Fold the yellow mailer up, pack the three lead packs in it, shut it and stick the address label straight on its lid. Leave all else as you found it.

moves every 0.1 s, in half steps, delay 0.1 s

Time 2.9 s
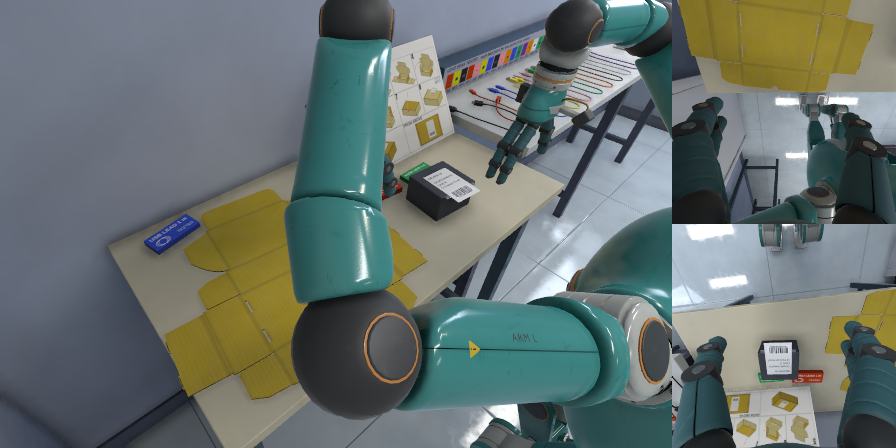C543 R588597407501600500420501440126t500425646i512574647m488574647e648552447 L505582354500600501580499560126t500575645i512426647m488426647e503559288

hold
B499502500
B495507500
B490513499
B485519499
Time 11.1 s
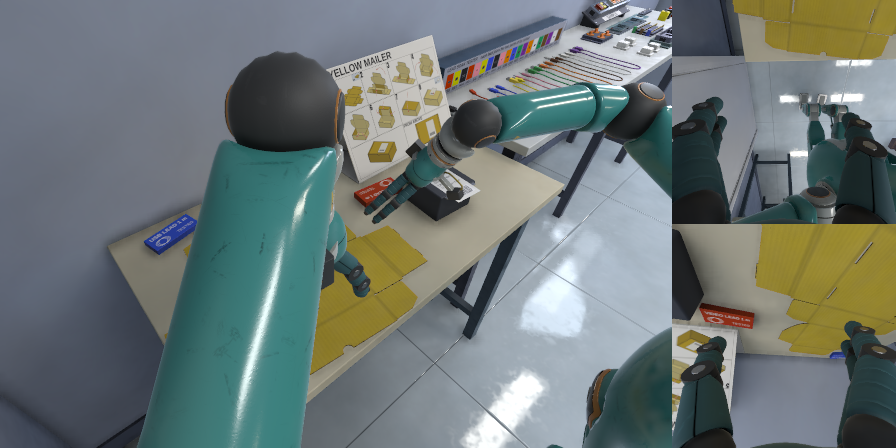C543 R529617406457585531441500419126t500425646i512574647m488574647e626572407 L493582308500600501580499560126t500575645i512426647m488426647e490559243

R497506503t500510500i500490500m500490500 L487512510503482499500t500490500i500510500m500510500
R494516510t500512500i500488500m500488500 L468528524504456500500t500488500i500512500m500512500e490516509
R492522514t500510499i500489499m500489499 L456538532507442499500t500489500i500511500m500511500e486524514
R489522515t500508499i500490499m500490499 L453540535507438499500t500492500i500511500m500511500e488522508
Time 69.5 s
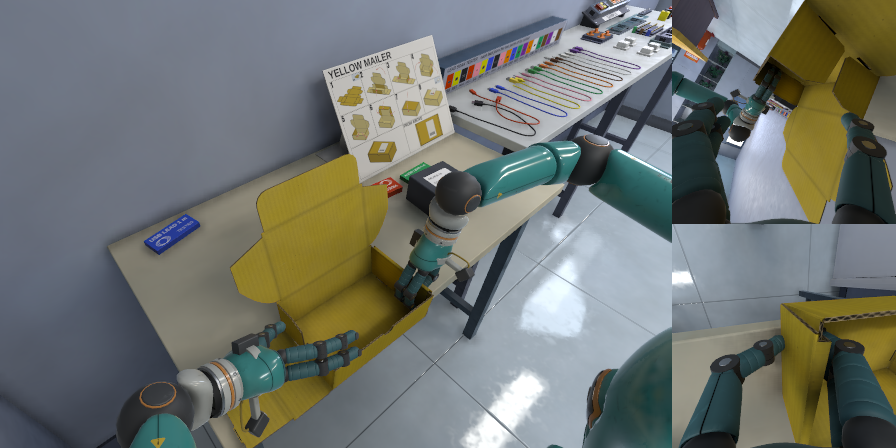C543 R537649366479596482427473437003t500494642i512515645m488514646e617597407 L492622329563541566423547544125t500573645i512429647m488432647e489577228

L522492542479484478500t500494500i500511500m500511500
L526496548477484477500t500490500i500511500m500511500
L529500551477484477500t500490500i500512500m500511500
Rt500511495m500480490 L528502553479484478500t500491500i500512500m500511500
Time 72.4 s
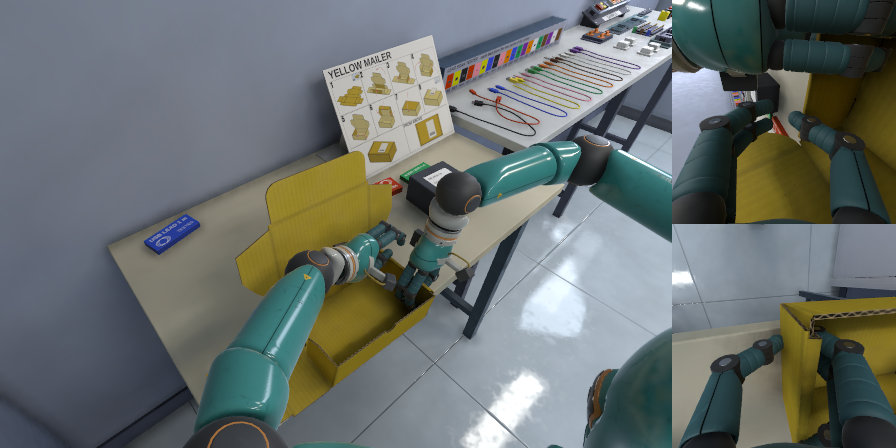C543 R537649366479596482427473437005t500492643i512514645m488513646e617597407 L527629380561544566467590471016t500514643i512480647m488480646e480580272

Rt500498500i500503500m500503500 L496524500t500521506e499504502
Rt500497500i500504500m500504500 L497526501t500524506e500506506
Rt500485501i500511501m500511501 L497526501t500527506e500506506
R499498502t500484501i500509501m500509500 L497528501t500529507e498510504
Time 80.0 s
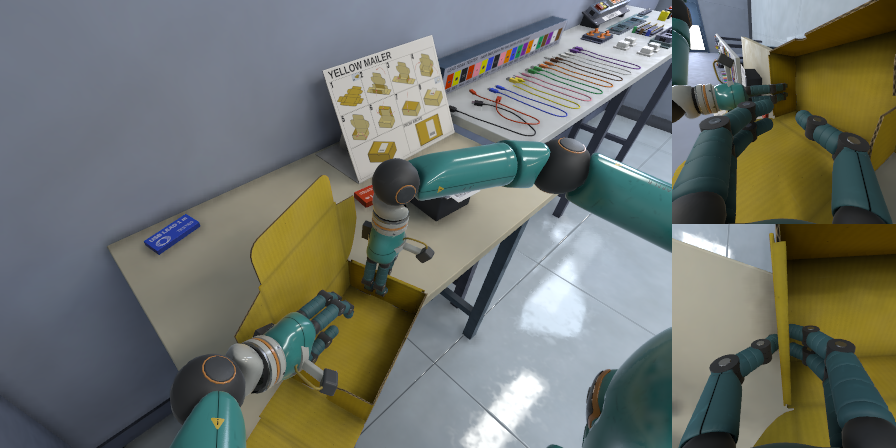C543 R521642369498600496451495413003t500489645i512509647m488509646e595589390 L501620334555549568468587463025t500522646i512480647m488480646e491577225

R502500501500504500500
R506500502500506500500
R509500504500510500500
R511500505500514500500
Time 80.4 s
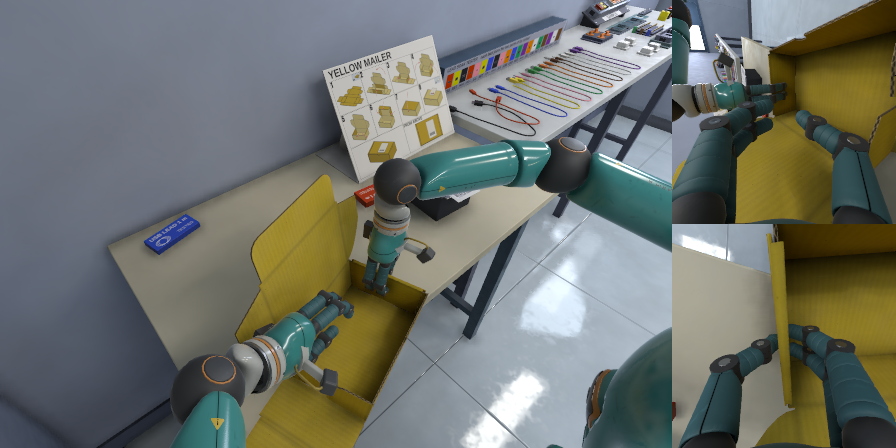C543 R522642369497600496448495415003t500489645i512509647m488510646e595589391 L501620334555549568468587463025t500522646i512480647m488480646e491577225

R516500504500516500500
R517500505500520500500
R517500505500520500500
R516500504500520500500
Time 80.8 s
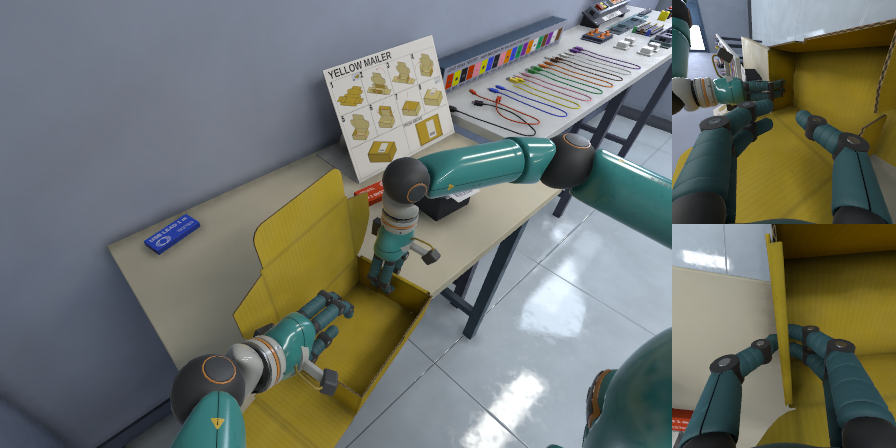C543 R525642370497600496437495423003t500489645i512509647m488510646e598589393 L501620334555549568468587463025t500522646i512480647m488480646e491577225

R514500504500518500500
R510500502500514500500
R508500501500512500500
R506500500500508500500
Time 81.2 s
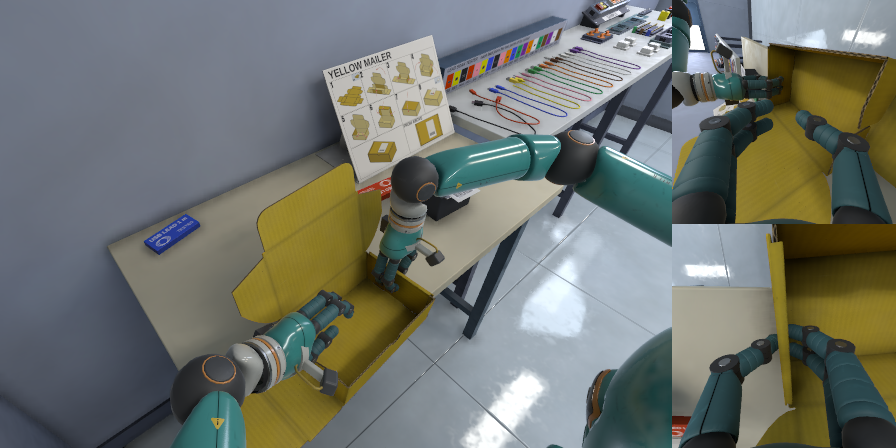C543 R528642371496600496428495430003t500489645i512509647m488510646e601589396 L501620334555549568468587463025t500522646i512480647m488480646e491577225

R504500502500504500500
R502500501500502500500
R500498500
hold
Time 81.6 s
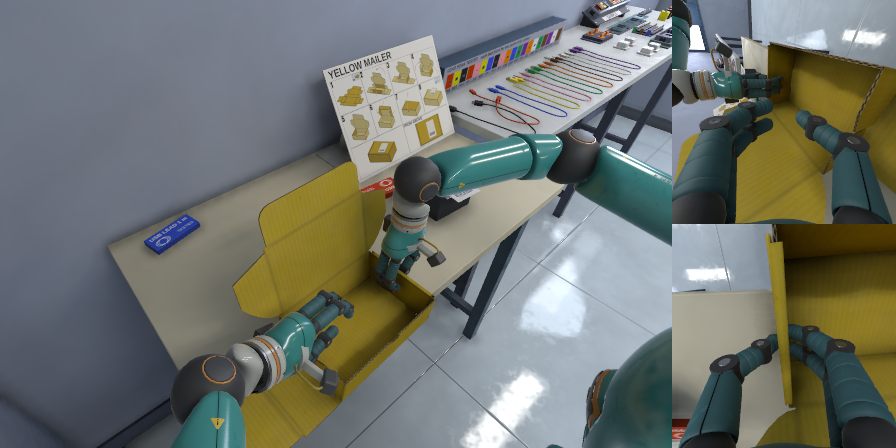C543 R529642371496600497426495433003t500489645i512509647m488510646e602589396 L501620334555549568468587463025t500522646i512480647m488480646e491577225

hold
Rt500519490i500484493m500485493 L499502476497496501500
Rt500507497i500494498m500495498 L497502451497494501500
Rt500499500i500501500m500501500 L496502442497494501500
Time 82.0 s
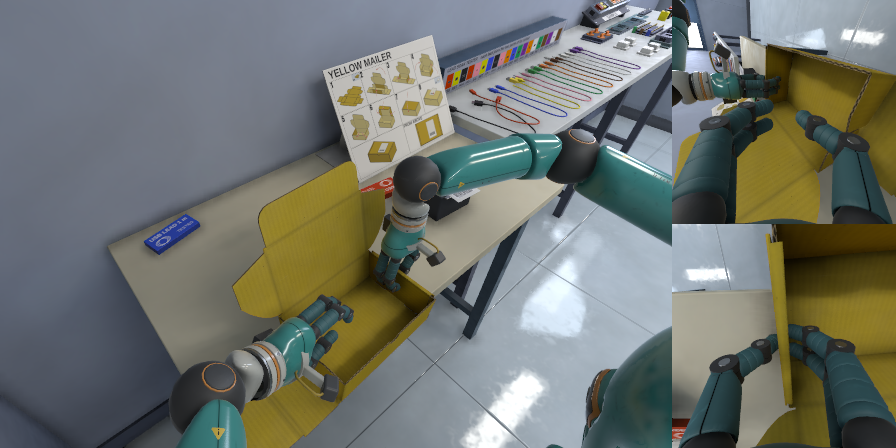C543 R529642371496600497426495433004t500489645i512509647m488510646e601589396 L500621330553550568468586461025t500522646i512480647m488480646e492577223

R500494500t500498500i500502500m500502500 L496504442496492500500
R500466500500496500500t500497500i500503500m500503500 L497508445495494502500
R500436500500492500500t500497500i500504500m500504500 L494510446495494502500
R496422498500490500500t500488500i500512500m500511500 L494516448e533504462
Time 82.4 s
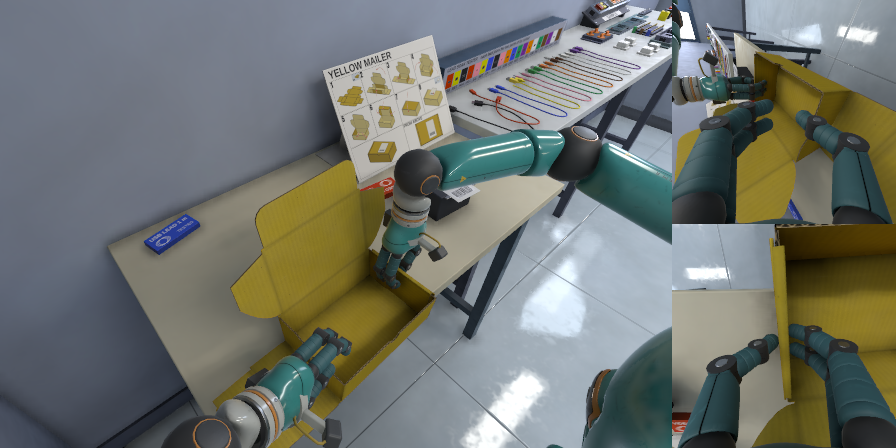C543 R529637371496600496427495432010t500485646i512512647m488513646e601587396 L499622318549553569469585457025t500522646i512480647m488480646e500577212

R490428492500486500500t500488500i500513500m500512500 L494524452497496501500e528510468
R468454472502476501500 L493532458497496503500
R447488454502468501500m500505500 L493538460495498502500
R442524452503460499500 L489544463
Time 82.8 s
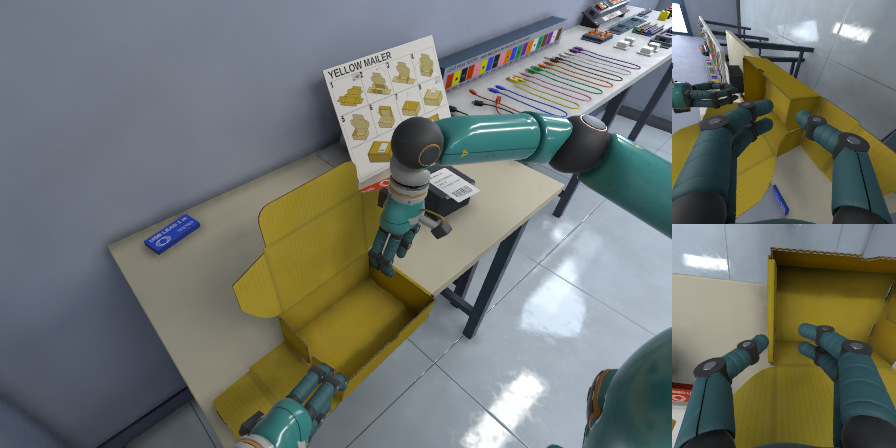C543 R524624367496600496438495422034t500474646i512525647m488524646e598579392 L498628308546555570469583454025t500522646i512480647m488480646e507578205

R453554461503456497500 L490544468497500501500
R474582478503454497500 L491546470497500503500
R490596494505456498500 L492544473
R498584499505468498500 L496526483
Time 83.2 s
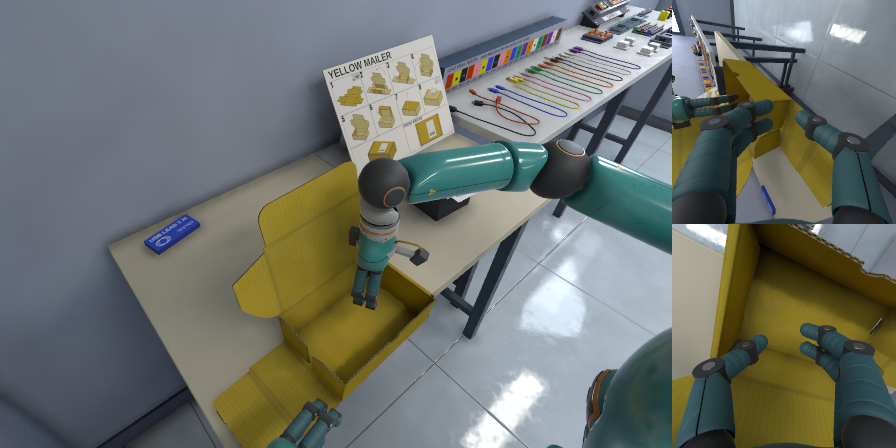C543 R516638360499600498467498406036t500473646i512526647m488526647e588585381 L496638301545557569469582452025t500522646i512480647m488480646e509578204

R499564497503480499500
R500544500500490500500 L500502500
R502530501
R500516500
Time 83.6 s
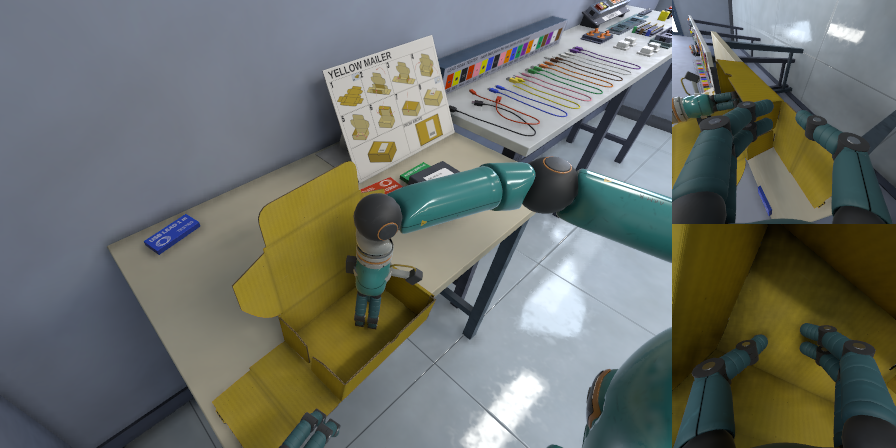C543 R515650360500600499480499402035t500473646i512525646m488525646e587593381 L496640299545557569468582452025t500522646i512480647m488480646e509578203

Ri500501500
hold
Rm500502501
hold
Ri500502501
Rm500502501 L497500501
hold
Rm500503502
Ri500502502
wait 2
Ri500503502 L497548501t500505500i500494500m500494500e485510509
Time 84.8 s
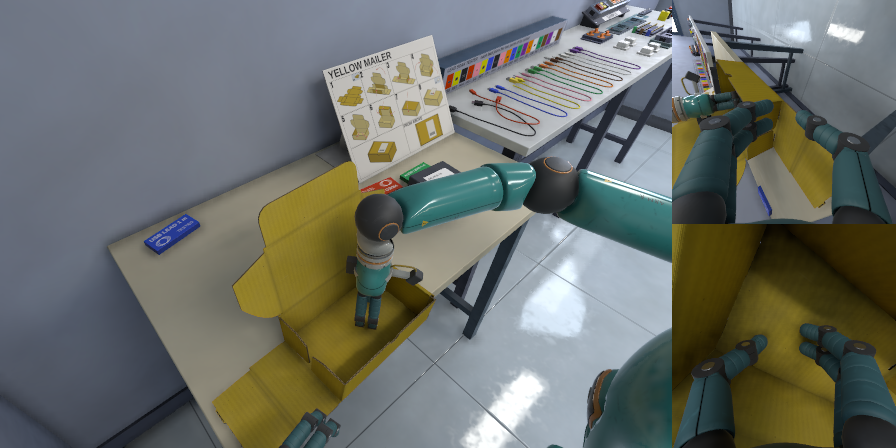C543 R515650360499600499480499402035t500473645i512525646m488525646e587593381 L496640299545557569468582452025t500522646i512480647m488480646e509578204

Rm500504501 L497596501e466518525
L497610501i500495500e455508540
Ri500504501m500505501 L497608501e446498558
L497610501e435502577
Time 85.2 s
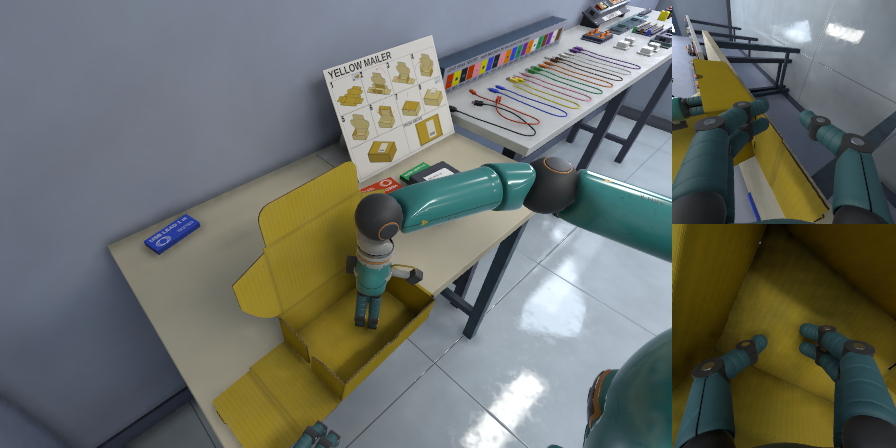C543 R515650360499600499480499402035t500473645i512525647m488525646e587593381 L495656300545557569469583453034t500526646i512475647m488475647e502580209

L493600506499502502500e436508586
Rt500500501 L478568528
Rm500505502 L467522549499500502500
L482470544
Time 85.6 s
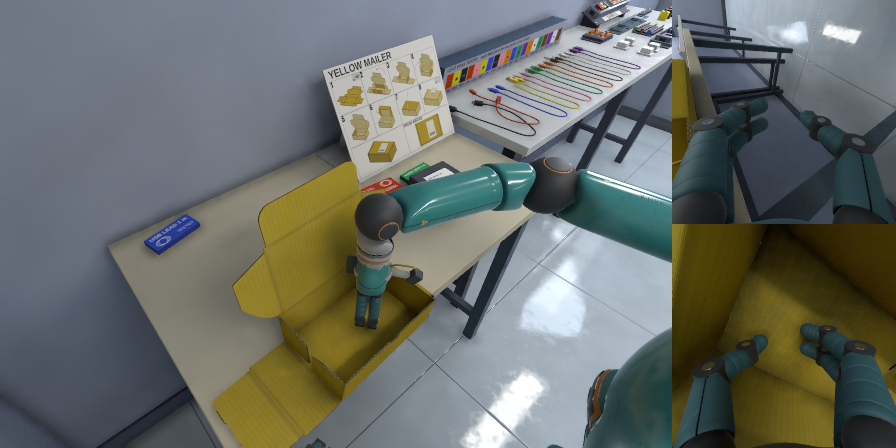C543 R515650360499600499480499402035t500473645i512526646m488525646e587593381 L493676302546557569469582453035t500527646i512474647m488474647e489582227

L500432526
L510414517500498500500e536476450
Rt500499500 L511414515e533476457
L503418514499504497500m500498500
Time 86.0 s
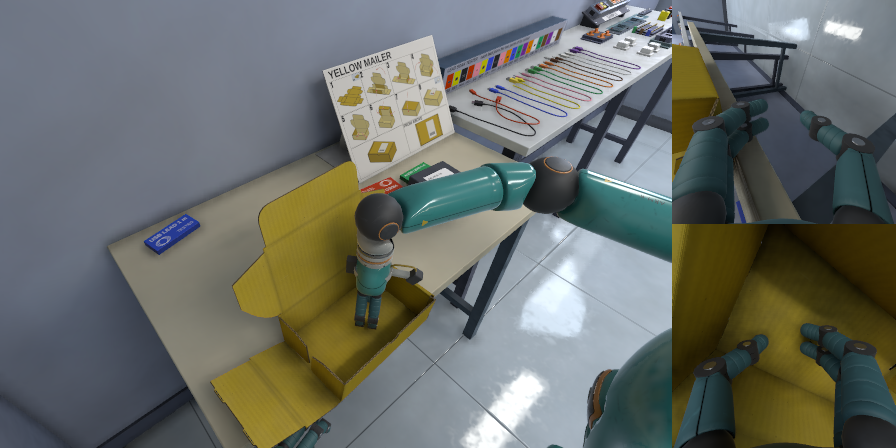C543 R515650360499600499480499402035t500474646i512526646m488526647e587593381 L492664309545557569468582452035t500527646i512474647m488475646e492579222

L488420514503510499500
Rt500499500i500504502 L457424504503520497500
L435428495504530495500i500495500
Rt500498500m500506502 L447438513504528495500
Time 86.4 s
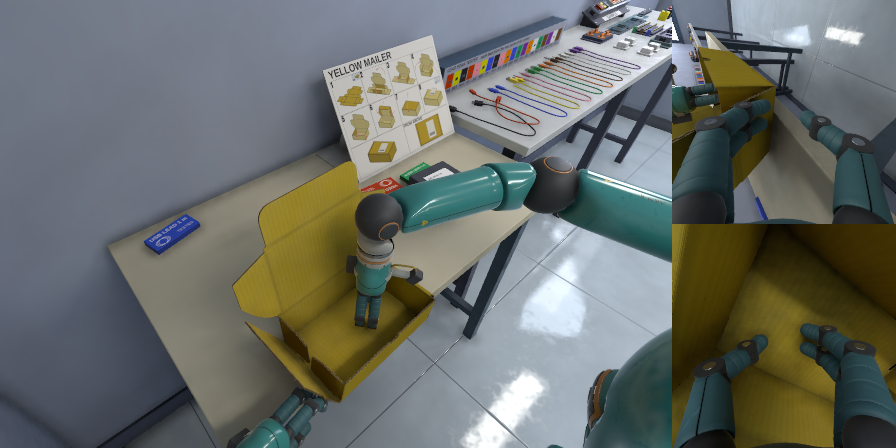C543 R515650360499600499480499402035t500473646i512526646m488526647e587593381 L489647310550557565465582455034t500527646i512477646m488474647e495577219

L471448538504520495500i500496500
L501464544
L524476540i500497501
L534482538503500499500i500498501
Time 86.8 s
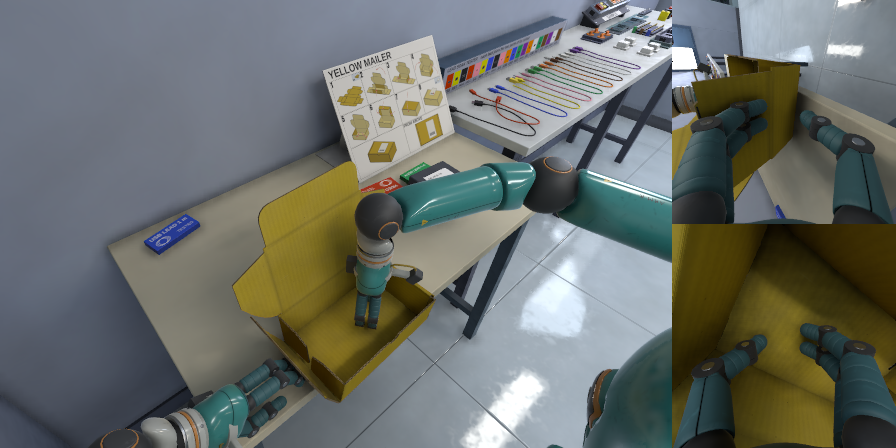C543 R515650360499600499480499402036t500472645i512526647m488525647e587593381 L483635315561554558461584463036t500527646i512473646m488474646e490578227

L535486536500500500500
L537494537496500505500
L538502533489500511500
Rt500500501m500507501 L535506525477500523500
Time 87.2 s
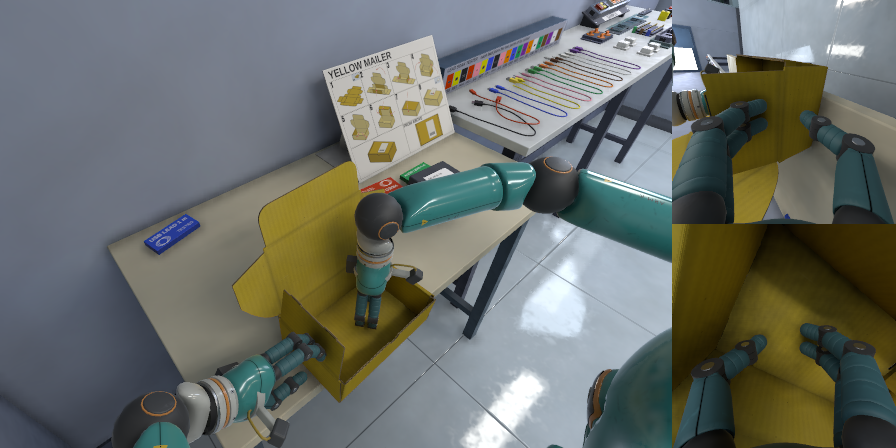C543 R515650360499600499480499402036t500472645i512526647m488525647e587593381 L490632323561555557460583462036t500527646i512474646m488474646e489578228

Ri500505501 L527510518466500534500
Rt500501500 L519512512462500538500
L516514509462500540500
L513516505462500540500
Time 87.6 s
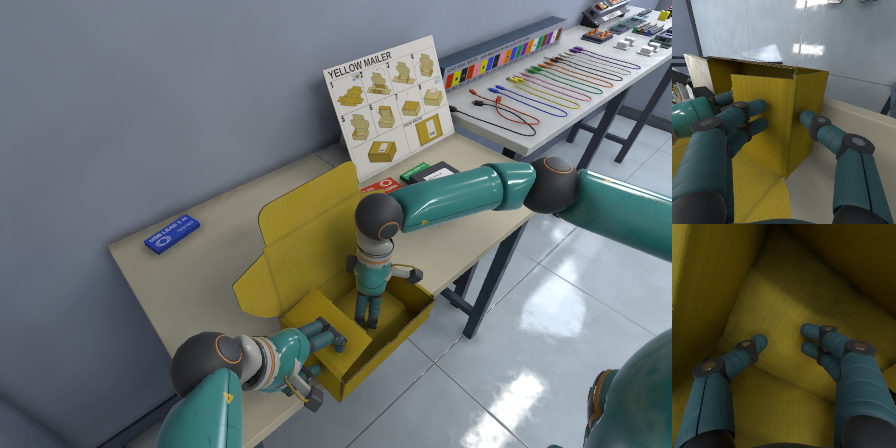C543 R515650360499600499480499402037t500473646i512526647m488527647e587593381 L496634326546578543443563446036t500527646i512473647m488474646e488577231

Ri500504502 L511520505462500540500i500501500m500500501
Rm500505502 L510522506462500540500i500502500e479492571
L508530506460500538500
Rm500504502 L505538504466500534500i500503499
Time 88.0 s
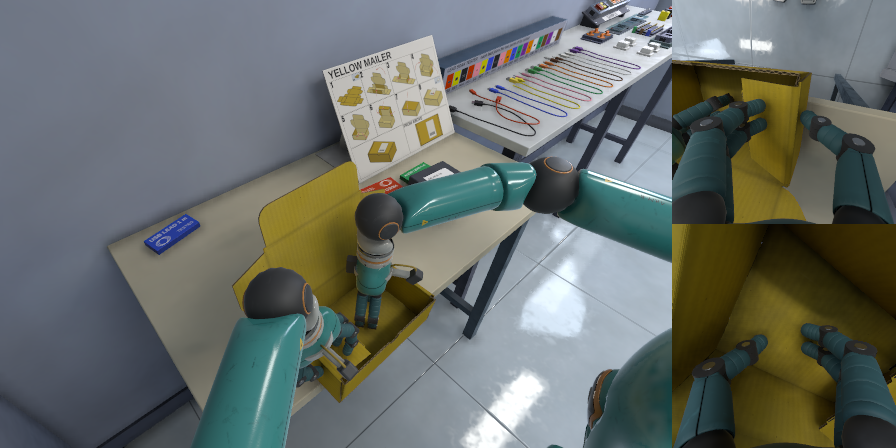C543 R515650360499600499480499402037t500473646i512526646m488527646e587593381 L498637327519596519430527434038t500527646i512472647m488473646e484576242

L501544503475500524500
L500546500482500516500
L500542500489500511500m500501500
L500526500t500499499
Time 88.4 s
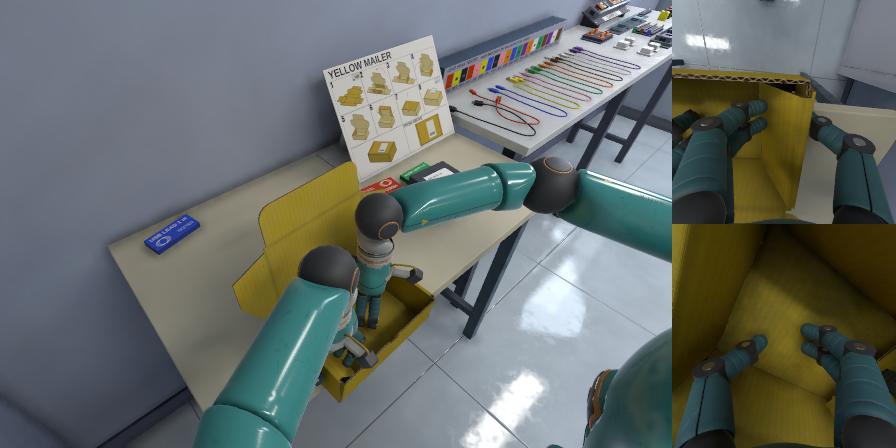C543 R515650360499600499480499402037t500473646i512526647m488527647e587593381 L499645327500600500427500431037t500528646i512474646m488473647e481576256

L497510501
Lm500502500
Rm500504501 Li500501501
Lt500496499i500503500m500505499
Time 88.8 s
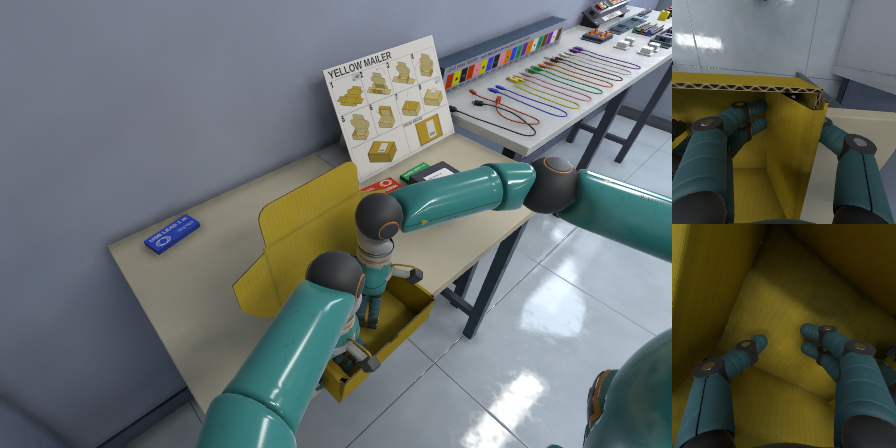C543 R515650360499600499480499402037t500473646i512526647m488527647e587593382 L499648327498600498427497431036t500527645i512474646m488474647e481577258

L498504499t500486496i500510498m500512497
Rm500503501 L496504498t500477492i500517495m500518494
L496502498t500475490i500518493m500518493
L498500499t500476490i500515495m500515495
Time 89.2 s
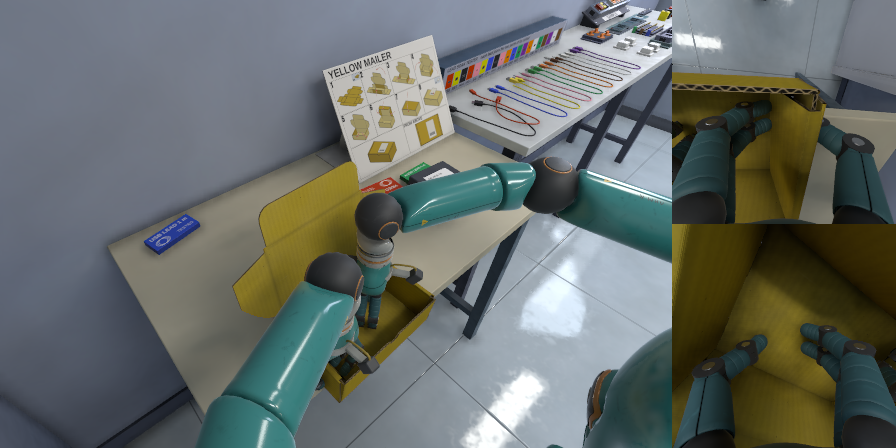C543 R515650360499600499480499402036t500473646i512526647m488527647e587593382 L498649327497600497428496431023t500522644i512482645m488482645e481577258

L499498502503500499500t500477490
L499498502503500497500m500510497
L497496501507502494500t500480491i500508498m500509498
Ri500506502m500504502 L496494500508500492500t500482492i500509498m500509498
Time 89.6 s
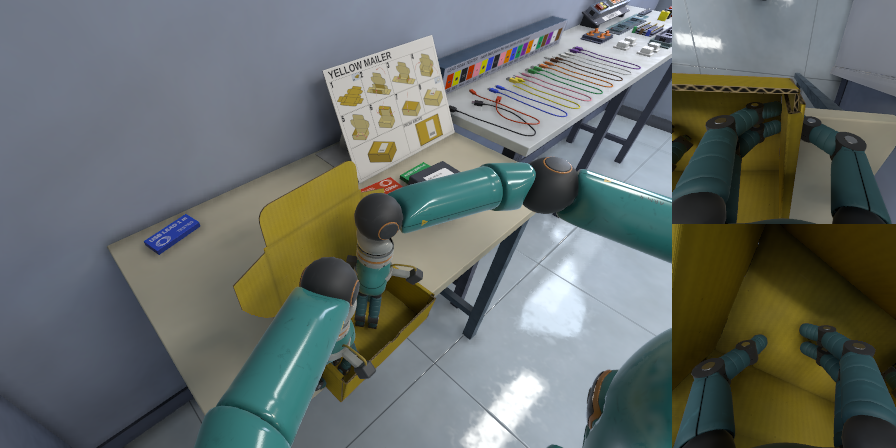C543 R515650360499600499480499402036t500473646i512525647m488526646e587593382 L497649325498600498428497431004t500512642i512491642m488491642e481578256

L496494500508500492500i500511496m500510497
Ri500507502 L494496500507500494500t500482491i500513495m500512495
L494496498507500494500t500481491m500514495
Ri500507501 L496496498508500492500i500514494
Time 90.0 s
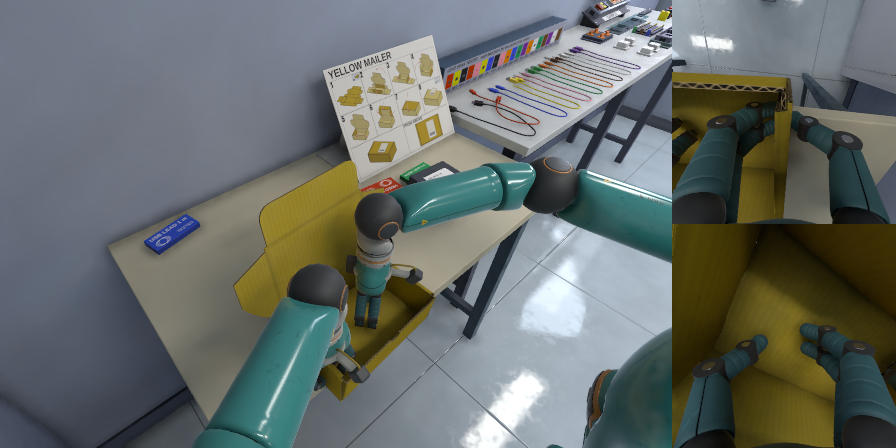C543 R515650360499600499480499402036t500473645i512525647m488526647e587593382 L497649325504600503427505431004t500511642i512490644m488490644e481578252

Rm500503501 L496496498508500492500i500515494m500515494
L496496498507500494500t500481490i500517493m500516493
L496496498505500493500
L498496499506500492500
